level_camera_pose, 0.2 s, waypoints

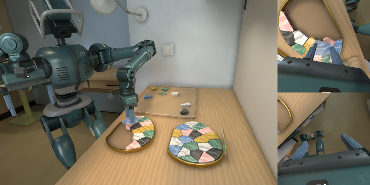R -381 215 523, 0 100 0, -71 0 -70, 110. L -68 377 689, 1 100 1, -37 -1 93, 46. Base. Camera 444, -2 35 94, 100 7 0
R405554381500600500429500430110 L483594422501600501463499593046 B500500500

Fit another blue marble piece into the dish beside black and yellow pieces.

L475598414501600501463500593043 B500501501
